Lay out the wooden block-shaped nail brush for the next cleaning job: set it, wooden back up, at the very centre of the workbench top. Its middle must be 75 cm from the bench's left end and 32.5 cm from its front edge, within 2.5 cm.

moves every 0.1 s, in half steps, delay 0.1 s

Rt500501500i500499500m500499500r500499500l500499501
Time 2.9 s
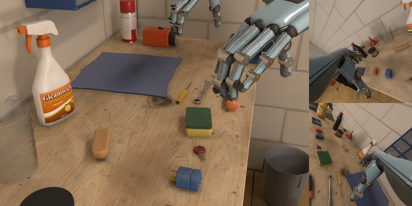C529 R528570487500600500411500454108t516523626i525655627m507655627r489656622l472656603e607568544 L537557372500600500589500546108t516477626i525345627m506345627r489344622l472344603e617533333

R495514493t500508502i500488500m500488500r500488500l501493503
R486536484t500510502l500491503
R476560475t500511500i500488500m500488500r500488500l500489501
R469576469t500510499i500488500m500488500r500488500l500489500
R464582460t500511499i500488500m500488500r500488500l500489500
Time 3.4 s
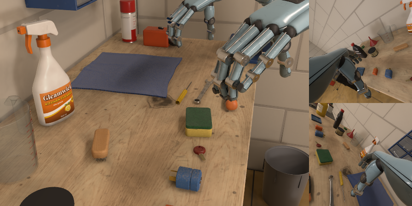C529 R523582482501600500411501454088t516535627i525640627m506640627r489641622l473642606e607570543 L537557372500600500589500546108t516477626i525345627m506345627r489344622l472344603e617533333

R459580453t500507500i500489500m500489500r500489500l500493500
R450566441500502502500i500495500m500495500r500495500l500496499
R441548430500504502500t500505499i500497500m500497500r500498500l500497499
R443528428498506502500t500504500i500499500
R450512435498510502500t500505500
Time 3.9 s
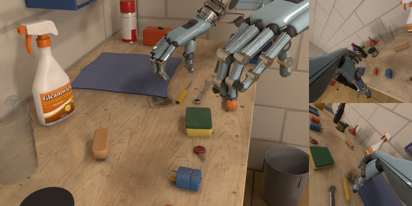C529 R509598465501600500410501456070t516544628i525629627m506630627r489631622l473633606e593561537 L537557372500600500589500546108t516477626i525345627m506345627r489344622l472344603e617533333

R453502445500512502500t500504500e438476461
R450500443500514504500t499500500i500499500e429542448 L502498500e498504498
R443500430498516502500t500503500i500497500m500498500e419574431 Le500498496
R438500419498516502500t500502500i500501500m500501500
R437502413500518502500i500501500m500501500
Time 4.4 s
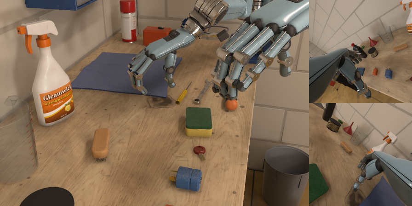C529 R496599450501600500405501467064t516547628i525628627m506628627r489631622l473633606e577566526 L537557372500600500589500546108t516477626i525345627m506345627r489344622l472344603e617534333

R435500413500520502500m500501500 L500500500
R434500415500520502500
R436500415500520502500 L502500500
R436500415500518504500
R440502419500516504500
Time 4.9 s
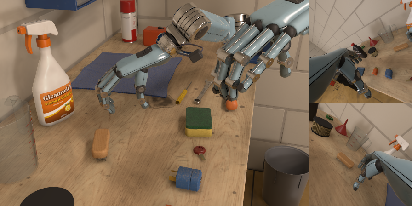C529 R478600426501600500401501485064t516549628i525629627m506630627r489631622l473633606e558576495 L537557372500600500589500546108t516477626i525345627m506345627r489344622l472344603e617533333

R445506428500514502500
R452508439500510502500
R461510450500508504500
R473510467
R488504485
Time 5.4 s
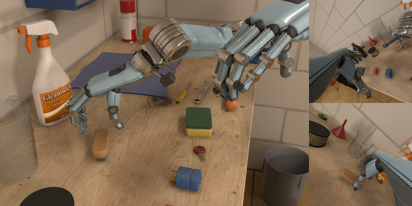C529 R465603409501600500400501495064t516549628i525629627m506630627r489631622l473633606e552574468 L537557372500600500589500546108t516477626i525345627m506345627r489344622l472344603e617533333

R498500498
hold
hold
R500516500500502500500t500505500i500495500m500495500r500495500l500494500
R502532502
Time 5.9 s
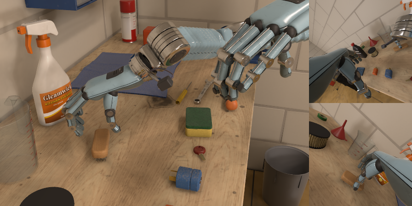C529 R464603408500600500400500496064t516549628i525629627m506630627r489631622l473632606e552574465 L537557372500600500589500546108t516477626i525345627m506345627r489344622l472344603e617533333

R502538502t500505500i500495500m500495500r500495500l500494500
R502532500t500505500i500496500m500495500r500495500l500497500
R502526500t500506500i500495500m500498500
R502518500t500503500i500498500m500498500
R502508500t500507500i500495500m500497500
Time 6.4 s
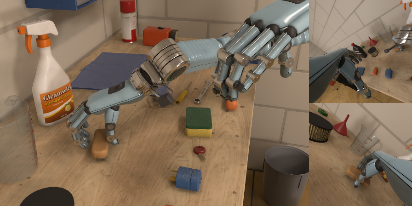C529 R464612408500600500400500496048t516557628i525621627m506622627r489623622l473625606e553578465 L537557372500600500589500546108t516477626i525345627m506345627r489344622l472344603e617534333

R502502500t500499500i500501500m500499500
Ri500501500
hold
Rt500503499i500495500m500495500r500495500l500494500
Ri500495500
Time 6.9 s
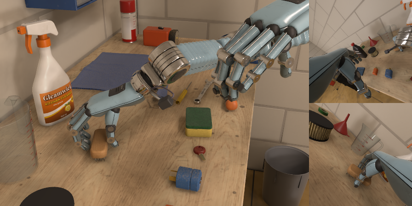C529 R464613408500600500400500496046t516558628i525620627m506620627r489621622l473624606e554579466 L537557372500600500589500546108t516477626i525345627m506345627r489344622l472344603e617534333

Ri500495500m500495500r500495500l500494500
Rt500505499i500495500m500495500r500495500l500494500
Rt499500500i500495500m500495500r500495500l500494501
Rt500501500i500499500m501500500r500494500
Rt500503500i500499500m500500499r500499500
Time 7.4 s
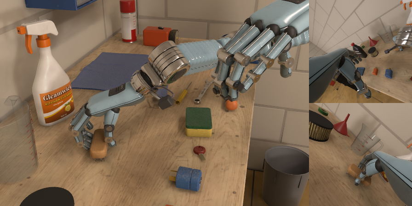C529 R464613408500600500400500496036t516562627i525614628m506614628r489614622l473615606e554579466 L537557372500600500589500546108t516477626i525345627m506345627r489344622l472344603e617534333

Rt500508499i500497499m500500499
R500496500t500510499i499495499m500498499r500499500
R500484500r500499500
R502470500t501508499i499493499m500496500l500499500
R502460500e494476503
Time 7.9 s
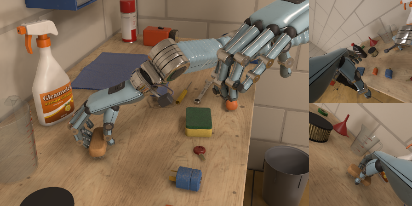C529 R464611408500600500400500496034t516565627i524615627m507615627r489615623l473613607e553578465 L537557372500600500589500546108t516477626i525345627m506345627r489344622l472344603e617534333

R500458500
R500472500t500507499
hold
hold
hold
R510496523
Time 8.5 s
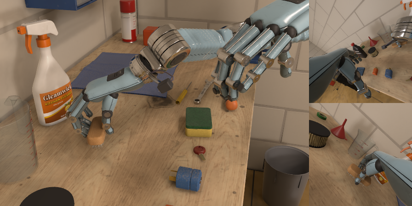C529 R464604408500600500400500496033t516565627i524615627m507615627r489615623l473613607e552574466 L537557372500600500589500546108t516477626i525345627m506345627r489344622l472344603e617534333

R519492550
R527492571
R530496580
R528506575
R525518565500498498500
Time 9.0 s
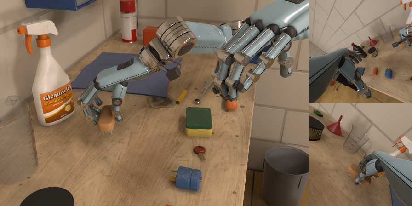C529 R470603424499600500400499496033t516565627i524615627m507615627r489615623l473613607e555577486 L537557372500600500589500546108t516477626i525345627m506345627r489344622l472344603e617534333

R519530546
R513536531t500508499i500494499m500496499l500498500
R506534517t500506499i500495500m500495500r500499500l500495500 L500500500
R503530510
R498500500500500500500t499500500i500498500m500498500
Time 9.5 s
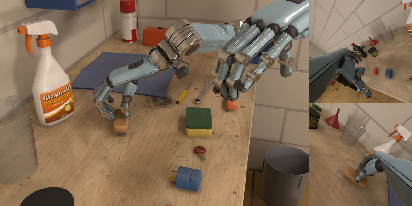C529 R474609433499600499400499495020t517573626i524608626m507610627r489613623l473611607e559580494 L537557372500600500589500546108t516477626i525345627m506345627r489344622l472344603e617534333

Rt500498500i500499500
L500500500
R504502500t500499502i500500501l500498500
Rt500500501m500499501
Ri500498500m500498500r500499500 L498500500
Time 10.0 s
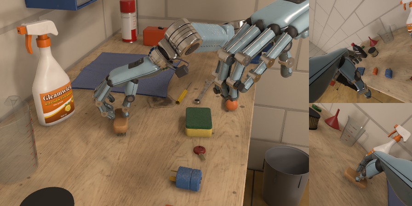C529 R474608433499600499400499495018t516574627i524607627m507609627r489613623l473607607e559580494 L537557372500600500589500546108t516477626i525345627m506345627r489344622l472344603e617534332

R500506500i500501500m500501500r500501500l500502500
Rt500493501i501507500m500506500r500505500l500510500
Rt500489501i501513500m500512500r500509500l500514499
Rt500485500i500513500m500512500r500508500l500514499
Rt500487499i500508500l500510499
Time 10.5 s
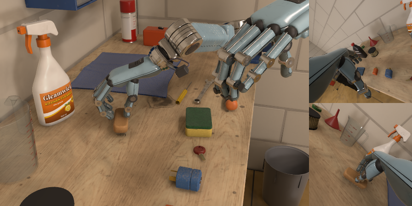C529 R474608433499600499400499495033t516567628i525616627m507616627r489619623l473617606e559580494 L537557372500600500589500546108t516477626i525345627m506345627r489344622l472344603e617534333

Rt501493496m500503500
Rt501500495
Rt501502497
R500510498
R500522496502502498500t499489498
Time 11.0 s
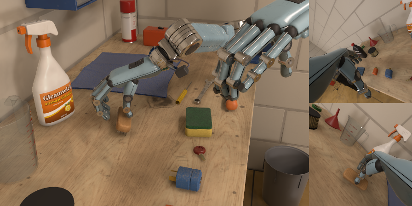C529 R474608433499600499400499495038t518567626i525621627m507621627r489622623l473624606e559580494 L537557372500600500589500546108t516477626i525345627m506345627r489344622l472344603e617534333

R503530494t499486499
R503536494t499483499
R500538496t499481499
R498538498t500483498
Rt500486498
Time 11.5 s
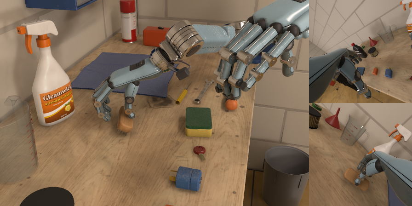C529 R475609433500600500400500496045t516560627i525621627m507621627r489622623l473624606e559581493 L538557372500600500589500546108t516477626i525345627m506345627r489344622l472344603e617534333

R498502500t499494499 L498498502
Rt499497500
R502498500t499499500
Rt500499500 L500502500
R502500500
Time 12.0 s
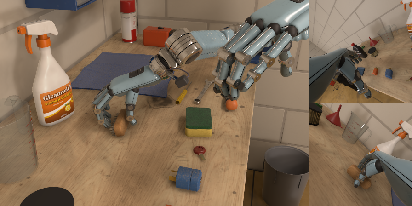C529 R474614432500600500400500496048t516557628i525621627m507621627r489622623l473624606e559582492 L537557372500600500589500546108t516477626i525345627m506345627r489344622l472344603e617534333

hold
hold
R500500502
hold
R500498500500502500500t500501500r500498500l500498500
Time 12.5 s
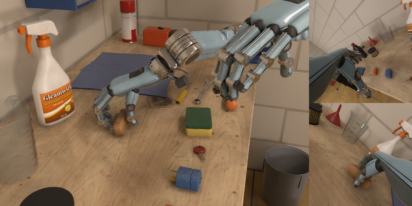C529 R474614433500600500400500496048t516557628i525621627m507621627r489622623l473624606e559582493 L537557372500600500589500546108t516477626i525345627m506345627r489344622l472344603e617534333

R498496500500512500500t500503500i500498500m500499500
R494496499500522500500t500501500i500499500
R494498497500524500500t500503500i500497500m500498500 L500500500
R496498498500520500500t500501500i500499500m500499500
Rt500504500i500497500m500499500
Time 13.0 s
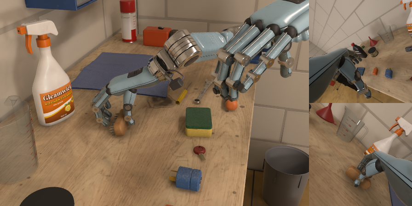C529 R473613432500600500401500511045t516559628i525619627m507620627r489620623l473623606e557583486 L537557372500600500589500546108t516477626i525345627m506345627r489344622l472344603e617534333

Rt499500500i500499500m500499500
Ri499500500
R500498500t500499500i500501500
Rt500504499i500495500m500495500r500495500l500494500
R502498500500502500500t500504499i500495500
R502500500t500504499i500495500m500495500r500495500l500494500
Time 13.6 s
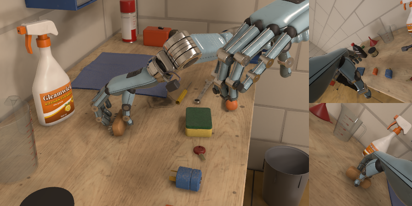C529 R472613432500600500401500514042t516560627i525618627m507618627r489619623l473622606e557583486 L537557372500600500589500546108t516477626i525345627m506345627r489344622l472344603e617534333

Rt500499500i500501500m500495500r500495500l500494500
Rt500501500i500499500m500499500r500500499
Rt500504500i500497500r500499500
Rt500509499i500495499m500499499r500499500
Rt500509499i500494499m500498499r500499500
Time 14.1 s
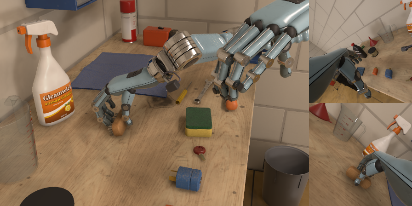C529 R473613432500600500401500515035t516563627i525615628m507614627r489615622l473612606e557583486 L537557372500600500589500546108t516477626i525345627m506345627r489344622l472344603e617534333

R500498500t500508499m500497499r500498500
R500494500499500494500i499493499m500496499
R500488500497500488500
R504486502498500480500
R506490503497500472500
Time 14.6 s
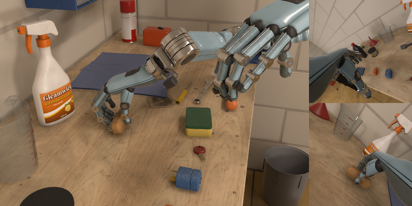C529 R473612432505600499401505515032t516566627i525614627m507614627r489615623l473612606e556581485 L537557372500600500589500546108t516477626i525345627m506345627r489344622l472344603e617534333

R506494501495500467500
R506496501495500467500
R506498503495500467500
R506498503495500467500
R506502503495500469500
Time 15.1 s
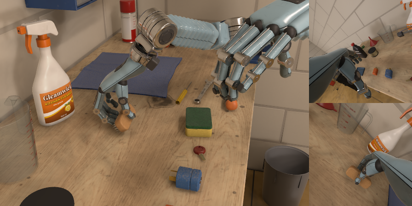C529 R475611433535594495407535514032t516566627i525614627m507614627r489615623l473612606e553573476 L537557372500600500589500546108t516477626i525345627m506345627r489344622l472344603e617534333

R506504503497500474500
R506506501498500480500
R504506500497500488500
R502506502
hold
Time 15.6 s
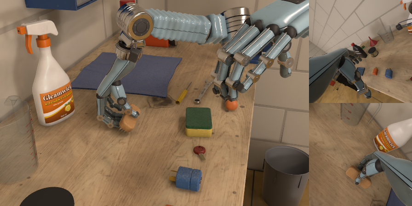C529 R478612433556583492418556512032t516566627i525614627m507614627r489615623l473612606e551565464 L537557372500600500589500546108t516477626i525345627m506345627r489344622l472344603e617534333

R500502500502500500500
hold
hold
hold
R502504500
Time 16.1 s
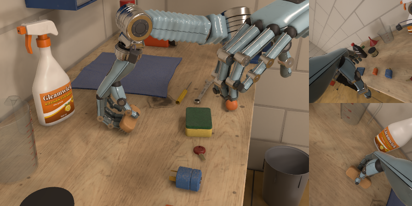C529 R478612433556583492418556512032t516566627i525614627m507614627r489615623l473612606e551565464 L537557372500600500589500546108t516477626i525345627m506345627r489344622l472344603e617534333

R502506500
hold
hold
R498506502500502502500t500503500i500497500m500499500r500499500
R494506503500502504500t500501500i500500501m500501500r500501500
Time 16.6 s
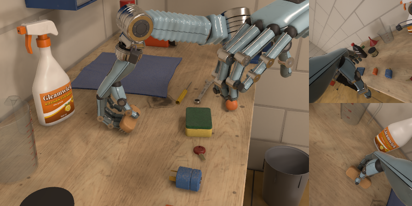C529 R478612433554584492417555513032t516565627i525614627m507613627r489615623l473612606e551566465 L537557372500600500589500546108t516477626i525345627m506345627r489344622l472344603e617534333

R492506503499500506500t500498500i500503500m500503500r500502500l500502500
R492506503499500506500t500496501i500505500m500505500r500505500l500505500
R490504503501500506500t500489501i500511499m500511500r500510500l501512499
R490504503501500506500t500488501i500508500m500513500l500514500
R492502501501500508500t501489500m500512500
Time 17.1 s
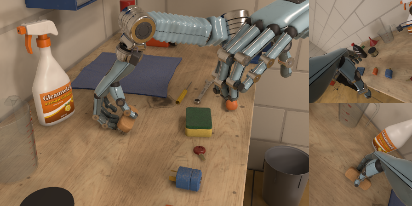C529 R475613433549587492414550513046t516558628i525621627m507620627r489622623l473620606e551567466 L537557372500600500589500546108t516477626i525345627m506345627r489344622l472344603e617534333

R492504503501500508500t500496500i500504500m500509500
R485502505t500501500
R483500504m500506501 L500500500
R481500504i500502500m500504501
R481502504i501500500
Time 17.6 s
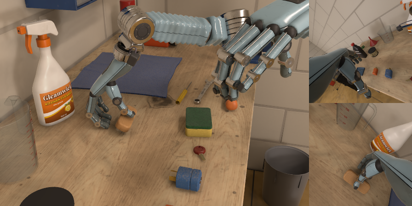C529 R471612434546589493412546513058t516552628i525625627m507628627r489625623l473628606e551567466 L537557372500600500589500546108t516477626i525345627m506345627r489344622l472344603e617534333

R482502502i500499500m500502501
R484498502m500501501
R490482503t500501499
R496468502m500500501
R500474500m500497500
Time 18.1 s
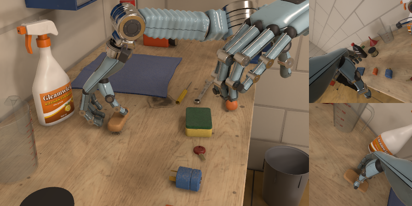C529 R467610435546588493412547513057t516553628i525625627m507629628r489625623l473628606e551560458 L537557372500600500589500546108t516477626i525345627m506345627r489344622l472344603e617534333

R502488500m500496499
Rm500497499
Rt500498500
R502496500
R506478499500500504500
